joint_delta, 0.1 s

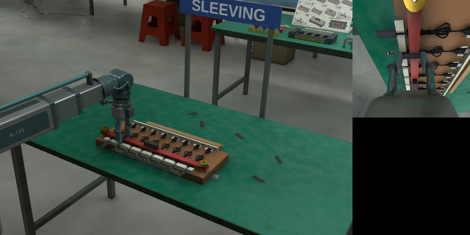R joints -23 94 79 79 0 -93 -100, 621 237 67, 0 0 -100, 84 54 0, 44. Torso joints 546. Base. Camera 186 -1218 903, 37 81 -45, 91 -41 1

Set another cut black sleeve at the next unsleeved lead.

R500500500500500500500510
